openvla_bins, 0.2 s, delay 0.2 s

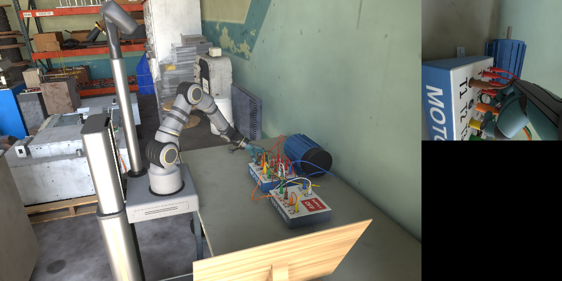R 246 108 1381, 37 87 -34, 91 -26 32, 2, tips 14 28 90, 15 46 92, 6 38 52. Base. Camera 764, -6 -91 -41

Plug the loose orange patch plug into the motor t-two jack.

128 128 128 128 128 128 1 129 131 125 129 126 125 128 128 128 128 128 128
